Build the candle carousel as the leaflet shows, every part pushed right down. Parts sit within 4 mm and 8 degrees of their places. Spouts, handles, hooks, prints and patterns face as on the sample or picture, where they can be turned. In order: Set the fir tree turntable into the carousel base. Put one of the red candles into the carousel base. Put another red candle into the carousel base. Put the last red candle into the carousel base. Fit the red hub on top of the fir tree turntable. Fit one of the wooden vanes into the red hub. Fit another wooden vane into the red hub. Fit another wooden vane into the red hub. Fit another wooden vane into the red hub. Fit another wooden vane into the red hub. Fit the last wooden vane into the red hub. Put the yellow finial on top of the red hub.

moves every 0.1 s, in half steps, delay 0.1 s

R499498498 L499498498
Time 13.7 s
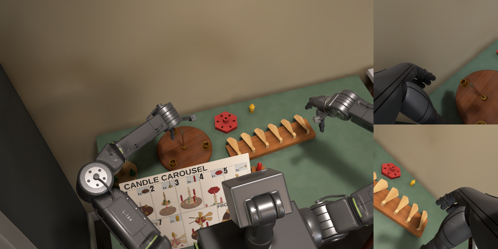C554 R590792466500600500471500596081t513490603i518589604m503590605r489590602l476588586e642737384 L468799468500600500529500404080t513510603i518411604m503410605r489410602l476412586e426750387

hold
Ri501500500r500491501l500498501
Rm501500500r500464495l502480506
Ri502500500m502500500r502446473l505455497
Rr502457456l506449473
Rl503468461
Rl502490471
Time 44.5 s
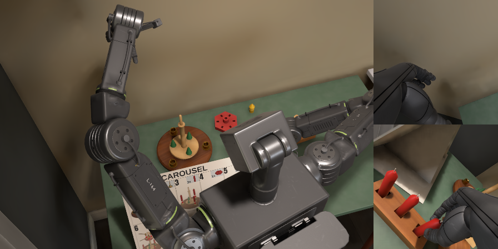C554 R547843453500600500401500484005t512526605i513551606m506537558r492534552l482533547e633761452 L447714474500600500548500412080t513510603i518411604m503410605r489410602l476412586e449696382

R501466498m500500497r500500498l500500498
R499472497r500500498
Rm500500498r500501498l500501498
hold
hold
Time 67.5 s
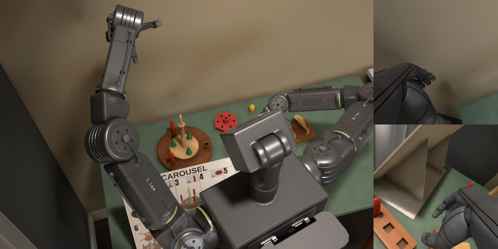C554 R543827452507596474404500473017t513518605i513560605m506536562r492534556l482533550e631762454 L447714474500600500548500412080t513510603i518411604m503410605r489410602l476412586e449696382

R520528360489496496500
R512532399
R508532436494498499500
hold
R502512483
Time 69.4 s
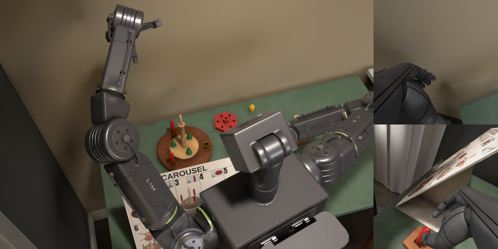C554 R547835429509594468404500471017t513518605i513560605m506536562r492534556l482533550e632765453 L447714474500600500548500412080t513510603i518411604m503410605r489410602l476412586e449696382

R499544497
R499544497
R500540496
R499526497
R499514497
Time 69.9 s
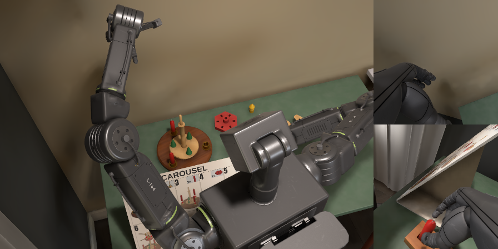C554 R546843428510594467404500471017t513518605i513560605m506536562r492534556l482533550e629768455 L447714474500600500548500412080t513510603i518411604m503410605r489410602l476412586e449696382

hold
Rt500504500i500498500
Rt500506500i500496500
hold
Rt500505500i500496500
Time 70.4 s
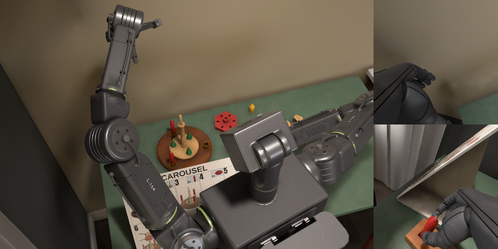C554 R546844428510594467404500471012t513522605i513558605m506536562r492534556l482533550e629769455 L447714474500600500548500412080t513510603i518411604m503410605r489410602l476412586e449696382

Rt500504500i500496500
Rt500505500i500496500
Rt500505500i500495500
Rt500501500i500499500
Rt500505498i501495498m500500499r500500499l500500499
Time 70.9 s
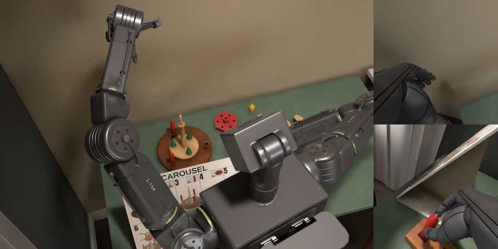C554 R546844428510594467404500471005t513527605i513554606m506536562r492534556l482533550e629769455 L447714474500600500548500412080t513510603i518411604m503410605r489410602l476412586e449696382

Rt500508497i501493497m500500497r500500497l500500498
R499498497
R499488497t500508498i500492499m500500497l500500498
R499476497i501492498m500500497r500500498l500500498
R501466498r500500498
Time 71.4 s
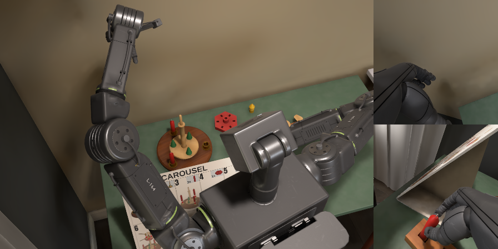C554 R546843428510594467404500471004t513528604i513553605m506536559r492534553l482533548e629768455 L447714474500600500548500412080t513510603i518411604m503410605r489410602l476412586e449696382

R501464498m500500497r500500498l500500498
R499472497
Ri501493498r500500498l500501498
Rm500501499r500501498
hold
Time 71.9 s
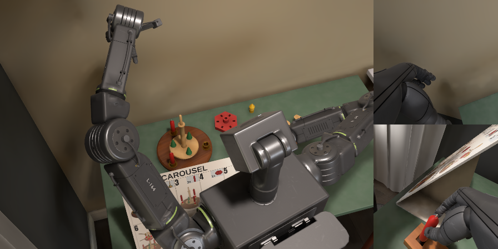C554 R546838428510594467404500471004t513528605i513553605m506536555r492534550l482534545e631766454 L447714474500600500548500412080t513510603i518411604m503410605r489410602l476412586e449696382

hold
R496488503t501510497i501491498r499501499l500501499
R490478510500502500500t502514495i502488496m500500499
R470468529500504500500i502487496r500501499
R451464553500506500500m500500499r500501499l500500499
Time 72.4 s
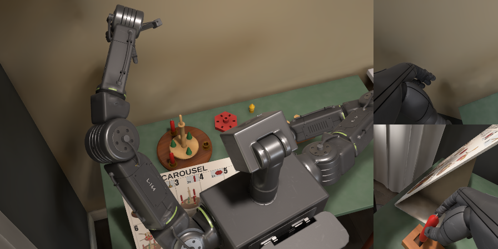C554 R545836430509594467404500472004t513529604i513553605m506537554r491535548l482535544e630766454 L447714474500600500548500412080t513510603i518411604m503410605r489410602l476412586e449696382

R426464580500506500500e443496551
R408466602500508500500
R396472614500510500500
R392476619500512500500
R389480619500512500500
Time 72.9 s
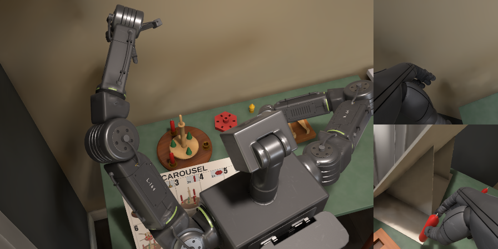C554 R528830449508594466403500477004t513529604i513553605m506537553r491536547l481535543e617766465 L447714474500600500548500412080t513510603i518411604m503410605r489410602l476412586e449696382

R391482620502512501500e395508550
R388488621502512501500e389510544
R391492620502512501500e386510538
R399502609502510501500e388514530
R414512594502508501500
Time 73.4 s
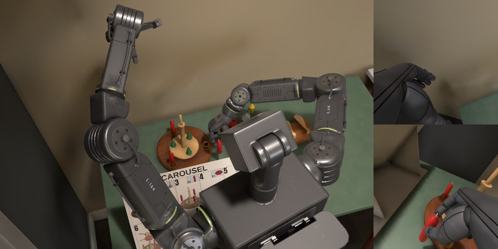C554 R507828473506593465401500484004t513529604i513553605m506537553r491536547l481535543e595768473 L447714474500600500548500412080t513510603i518411604m503410605r489410602l476412586e449696382

R437520568
R461526542502504501500
R482520520
hold
R499506502503502499500
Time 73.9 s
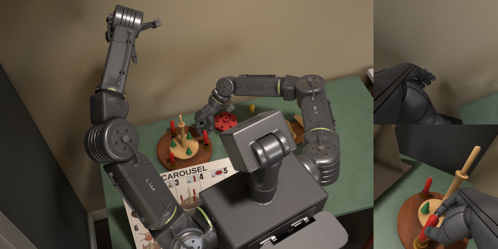C554 R498831482505593465401500487004t513529604i513553605m506537553r491536547l481535543e585771475 L447714474500600500548500412080t513510603i518411604m503410605r489410602l476412586e449696382

hold
hold
hold
R502502496503500504500
R504504497502500508500
R505506498501500510500
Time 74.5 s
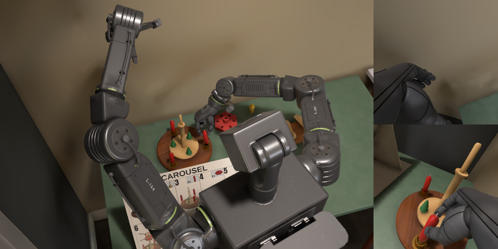C554 R498832482504594466401500487004t513529604i513553605m506537553r491536547l481535543e585772475 L447714474500600500548500412080t513510603i518411604m503410605r489410602l476412586e449696382

R505508498501500510500
R504506500501500507500
R501506498
R501504498t500513496i502486495m500500499r500500499
R499506497
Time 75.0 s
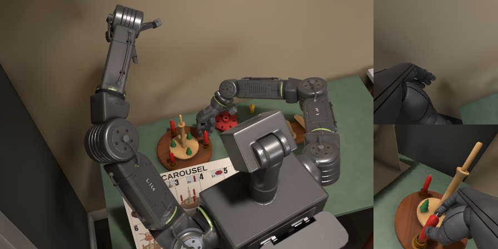C554 R499834483499594466401495487004t513529604i513553605m506537553r491536547l481535543e587774474 L447714474500600500548500412080t513510603i518411604m503410605r489410602l476412586e449696382

R499506497
R499508497
R501510498
R501510498
hold
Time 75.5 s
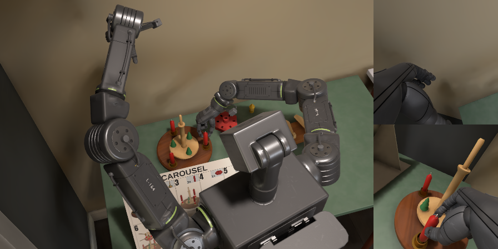C554 R499835483499594466401495487004t512528604i513552605m506537553r492536547l481535543e587775474 L447714474500600500548500412080t513510603i518411604m503410605r489410602l476412586e449696382

hold
hold
hold
R499508497t503522491i504479491m500500501r500500501
R500514496t504530485i506471485
R500520496t504531485
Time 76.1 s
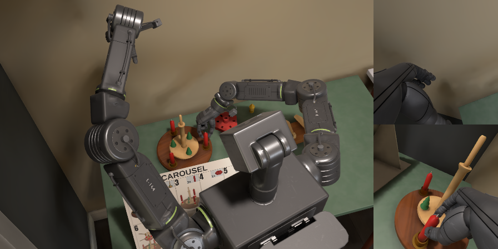C554 R499836483499594466401495487003t513529604i513552605m506537553r492536547l481535543e586776474 L447714474500600500548500412080t513510603i518411604m503410605r489410602l476412586e449696382

R502522496i506470485
R501524498i506470484m500501499r500500499
R499522497
R500518496
R500512496500500500500
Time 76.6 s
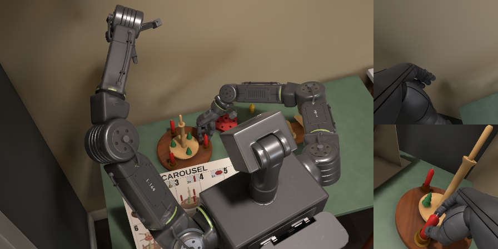C554 R499840483499594466401494487003t514529604i513552605m506538552r492536547l481535543e586777473 L447714474500600500548500412080t513510603i518411604m503410605r489410602l476412586e449696382

hold
hold
R500506496t502523490i504477490
R500500496t500508498i501492498
R500498496t500499500i500501500
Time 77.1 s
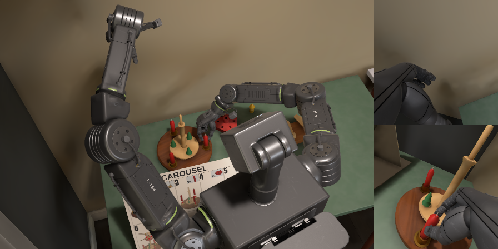C554 R499840483499594466401494487004t514529604i513552605m506538552r492536547l481535543e586778473 L447714474500600500548500412080t513510603i518411604m503410605r489410602l476412586e449696382

Rt500499500i500501500
Rt500499500i500502500
Rt500498500i500502500
Rt500496500i500503500
hold
R501496498t500496500i500501500m500499503r500500501l500499502
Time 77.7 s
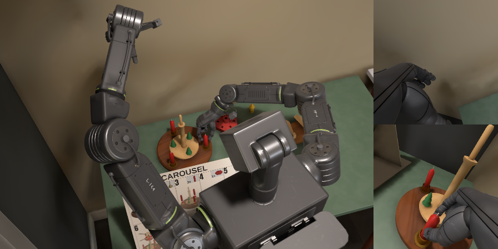C554 R499840482499594466401494487010t513524605i513556605m506538552r492536547l481535543e586777473 L447714474500600500548500412080t513510603i518411604m503410605r489410602l476412586e449696382

R501488498m500499505r500499503l500499503
R501474498r500497504l501498504
R501458498m499500505r500499505l501499504e503474506
R502446501t499497500i499502500m499500505
R511444513504502500500t499492500i499508500r500499503l500500503
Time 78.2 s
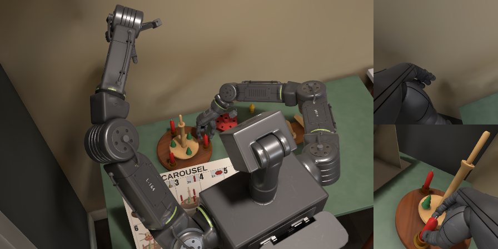C554 R499836482499594466401494487013t513521605i513557605m505537559r492534552l482533547e587774474 L447714474500600500548500412080t513510603i518411604m503410605r489410602l476412586e449696382

R524454531512504500500i500508500m500500503r500500502
R545480563523508499500t500494500r500500502
R563508589530510498500
R576532608536512497500r500500501
R580548612537512495500e527506492
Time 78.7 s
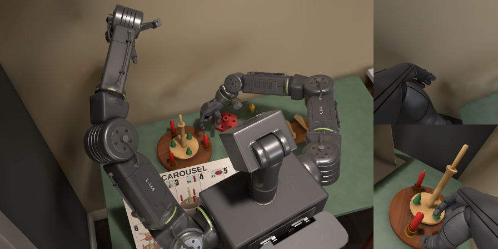C554 R506831493498597478401496491025t513513605i513565605m505537562r492534555l482533550e594771473 L447714474500600500548500412080t513510603i518411604m503410605r489410602l476412586e449696382

R573556604534510496500e518512492
R562558586530508496500e507514495
R544552561523506496500
R527540538515504497500
R514526517510502499500
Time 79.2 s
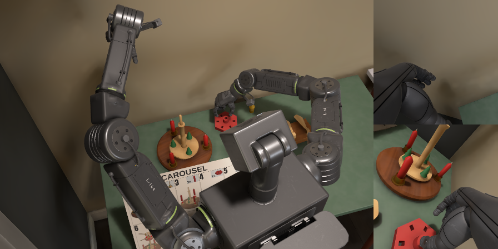C554 R518841512500600497400499496026t513513605i513565605m505537562r492534555l482533550e596773472 L447714474500600500548500412080t513510603i518411604m503410605r489410602l476412586e449696382

R506512506
hold
hold
hold
R499506497
R499516497500502500500
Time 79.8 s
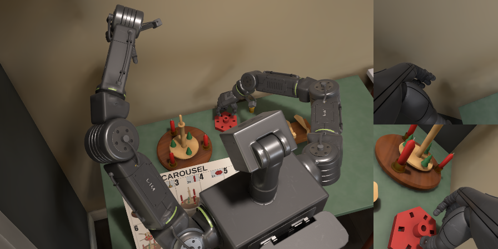C554 R519844514500600500400500497026t513513605i513565605m505537562r492534555l482533550e596774472 L447714474500600500548500412080t513510603i518411604m503410605r489410602l476412586e449696382

R499528497
R499536497
R499536497
R499532497t500503500i500497500
Rt500506500i500495500
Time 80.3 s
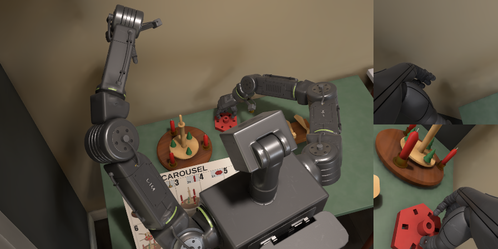C554 R519850514500600500400500498026t513513605i513565605m505537562r492534555l482533550e594778471 L447714474500600500548500412080t513510603i518411604m503410605r489410602l476412586e449696382

R501510498
Rt500505500i500495500
Rt500504500i500495500
Rt500504500i500495500
R499498497t500505500i500495500
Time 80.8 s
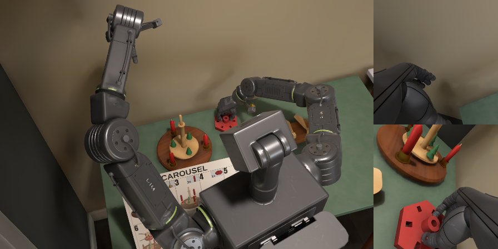C554 R519852514500600500400500498015t513520605i513558605m505537562r492534555l482533550e594779471 L447714474500600500548500412080t513510603i518411604m503410605r489410602l476412586e449696382

Rt500505500i500495500
Rt500501499i500498499
Rt501507498i501493498m500500499r500500499
Rt501512496i502488496m500500497r500500497l501500498
Rt501515496i502486496
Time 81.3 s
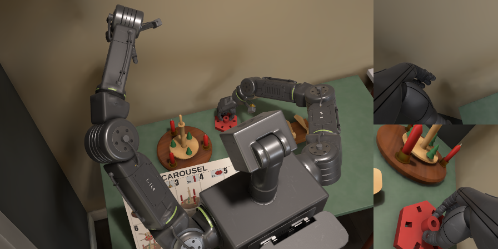C554 R519852514500600500400500498011t513523604i513555605m505537562r492534555l482533550e593779471 L447714474500600500548500412080t513510603i518411604m503410605r489410602l476412586e449696382

R499496497m500500497
R499488497t501514496i502486496m500500497r500500498l501500498
R499476497r500500498
R499456497500502500500m500500497r500500498l500500498
R497434496500504500500
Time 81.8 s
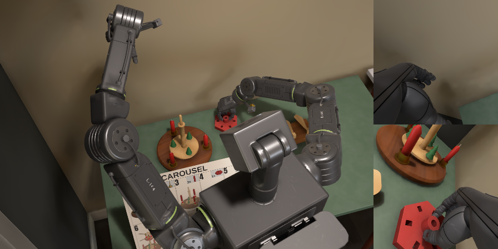C554 R519850514500600500400500498010t513524604i514554605m505537557r492534551l483533546e594777472 L447714474500600500548500412080t513510603i518411604m503410605r489410602l476412586e449696382

R491402491500510500500i501486495m500500498r500500498l500500498e522440510
R484374484500514500500m500500498r500500498
R471354475500518500500
R459346466500522500500
R444348456500524500500m500501498r500501499l500501499
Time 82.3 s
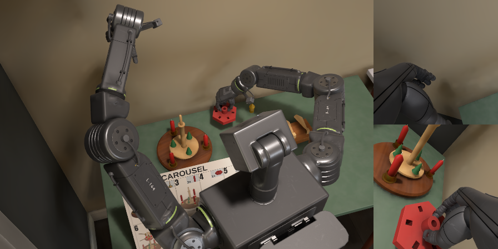C554 R516829512500600500400500506010t513523604i513554605m505537554r492533549l482533544e600764473 L447714474500600500548500412080t513510603i518411604m503410605r489410602l476412586e449696382

R433352447500526500500
R422360439500528500500e469426510
R412368431498528499500e453422511
R406374426499528502500r499501499l500501499
R400382420499528502500
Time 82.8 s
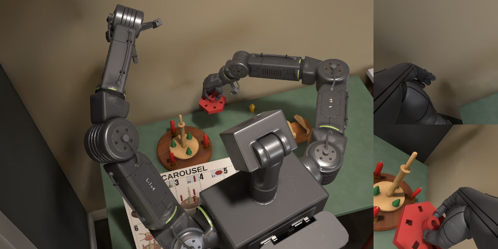C554 R502802501500600501403500523010t513523604i513554605m505538552r492534548l482534543e595749475 L447714474500600500548500412080t513510603i518411604m503410605r489410602l476412586e449696382

R395392417500530500500
R391410415500532500500
R401456423500532500500e402454499
R417504434499530502500e412476498
R447534455499522502500
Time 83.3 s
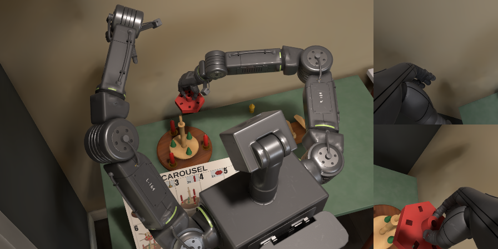C554 R482785486501600500410500543010t513523604i513554605m505538552r491535547l482535543e577738475 L447714474500600500548500412080t513510603i518411604m503410605r489410602l476412586e449696382

R473542474499514502500
R491530488
hold
hold
hold
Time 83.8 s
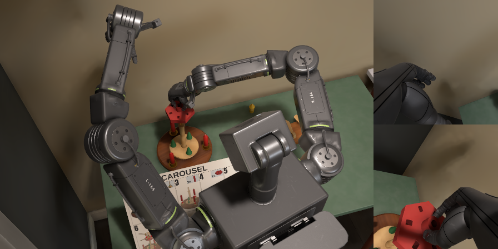C554 R477791482500600500413500550010t513523604i513554605m505538552r491535547l482535543e573740475 L447714474500600500548500412080t513510603i518411604m503410605r489410602l476412586e449696382

hold
R501502498502496501500
R501504498501490503500
R501508498501486503500
R501508498499484502500
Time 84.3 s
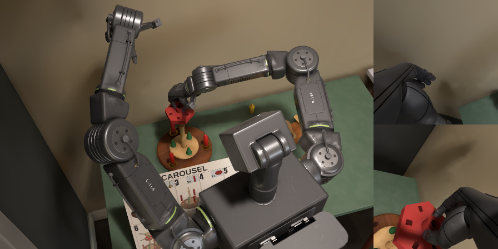C554 R477792482499600500411499546010t513523604i513554605m505538552r491535547l482535543e573741475 L447714474500600500548500412080t513510603i518411604m503410605r489410602l476412586e449696382

R501506498499488502500
R501506498
R502506496
R501506498
R501506498
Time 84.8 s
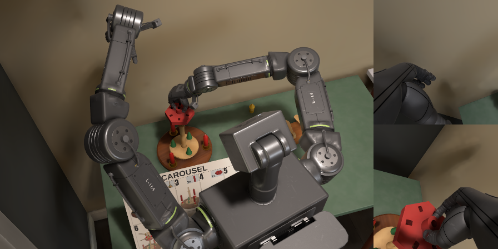C554 R477793482498600500409499542010t513523604i513554605m505538552r491535547l482535543e574742476 L447714474500600500548500412080t513510603i518411604m503410605r489410602l476412586e449696382

R501508498
R501510498
R502510496
hold
hold
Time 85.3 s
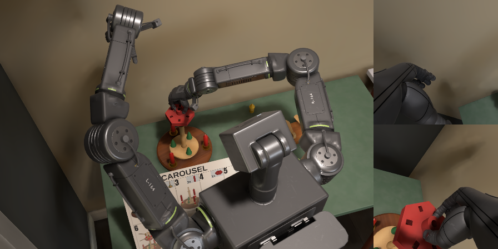C554 R477795482498600499409499542010t513523604i513554605m505538552r491535547l482535543e574743476 L447714474500600500548500412080t513510603i518411604m503410605r489410602l476412586e449696382

R501502498
hold
Rt500514496r500501500
hold
R501504498t500517494i503483494
R501516498t502526490i505475489m500500501
R501530498t502528489i505473488
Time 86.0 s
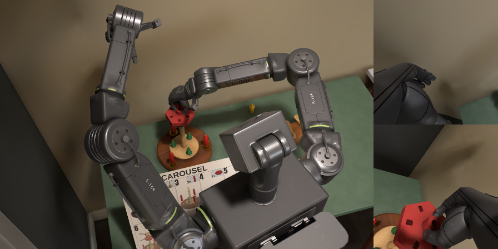C554 R477795482498600500409499542009t512524604i513554605m505538552r491536547l482535543e574743476 L447714474500600500548500412080t513510603i518411604m503410605r489410602l476412586e449696382

R501548498i505473487
R501560498
R501560498
R502556501t507528488i504474488m500500499
R502548501e495518502
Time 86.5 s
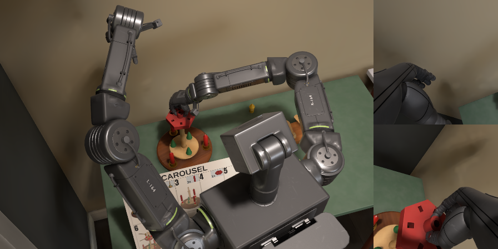C554 R477802482498600500409498542009t508524604i514553604m505538553r491536547l482535543e573747476 L447714473500600500548500412080t513510603i518411604m503410605r489410602l476412586e449696383

R502542501
R503538499
R503534499
R503530499
hold
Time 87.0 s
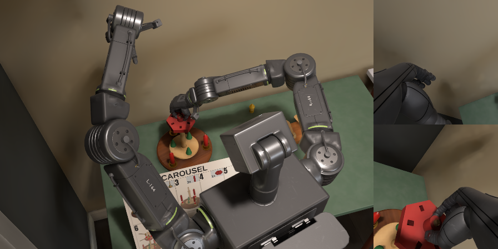C554 R477807482498600500409498542009t511524604i513553604m505538552r491536547l482535543e573749477 L447714473500600500548500412080t513510603i518411604m503410605r489410602l476412586e449696382

hold
hold
Rt507528488
hold
Rt507531486i505472486
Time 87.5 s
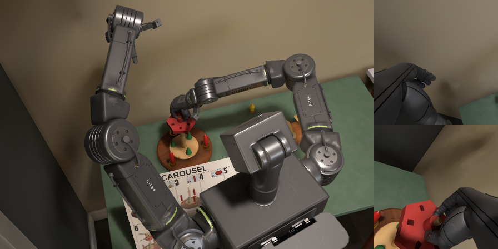C554 R477807482498600500409498542009t512524604i513553604m505538552r491536547l482535543e573749477 L447714474500600500548500412080t513510603i518411604m503410605r489410602l476412586e449696382

R501518498t507534484i506470484
R501522498i506469484
R501526498
R501528498t506534483
R501526498
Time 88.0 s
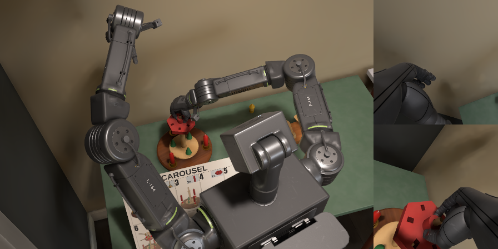C554 R477809482498600500409498542009t514524604i513553604m505538552r491536547l482535543e573750477 L447714474500600500548500412080t513510603i518411604m503410605r489410602l476412586e449696382

Rt503534483i506469483
hold
hold
R501512498t502526489i504475489
R501500498t500509498i501491498
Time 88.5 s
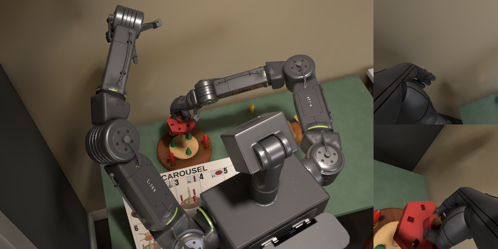C554 R477809482498600500409498542009t514524604i513553605m505538552r491536547l482535543e573750477 L447714474500600500548500412080t513510603i518411604m503410605r489410602l476412586e449696383

R501498498t500499500i499500500
Rt500499500i499501500
Rt500499500i500502500
Rt500499500i500502500
Rt500497500i500504500
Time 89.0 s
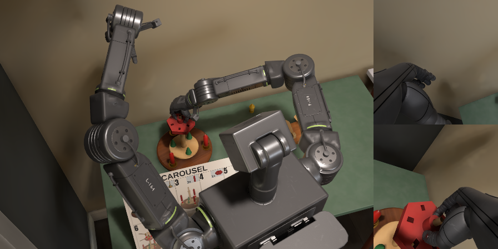C554 R477808482498600499409499542013t513521604i513556605m505538552r491536547l482535543e573750477 L447714474500600500548500412080t513510603i518411604m503410605r489410602l476412586e449696382

Rt500496500
Ri500502500m500499502r500500501l500500501
Rm500499504l500500502
R501492498r500500501
R501480498r500500501
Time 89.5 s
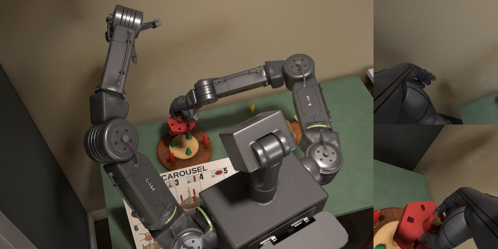C554 R477808482499600499409499542018t513518604i513559605m505537556r491536548l482535544e573750477 L447714474500600500548500412080t513510603i518411604m503410605r489410602l476412586e449696382

R501462498m500500502r500500502l500500501
R501444498i500501500m500499504r500498505l501498503
R515436494500494500500t499504500i500498500m500499506r500498506l501498505e520468497
R541440488500482500500t500504500i501496500m500500504e543468496
R577464481500470500500t500501500i500499500m500501503l500500503
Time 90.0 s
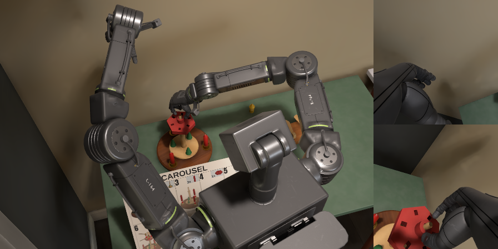C554 R479799482498600500408499539014t513520604i513558605m505536561r492534554l482533549e576745476 L447714474500600500548500412080t513510603i518411604m503410605r489410602l476412586e449696382

R616502472499458497500t500501500i500499500r500500501l500500501
R641540468499450497500t500508498i500493498m500500499r500500499l500500499
R652568465499448497500t500500501i499500500m499500500r500500501l501500500
R650588464498446499500t500505499i500495499m500500499r500500499
R645600463497446496500t500498501i500503501m500500501r500500501l500500501
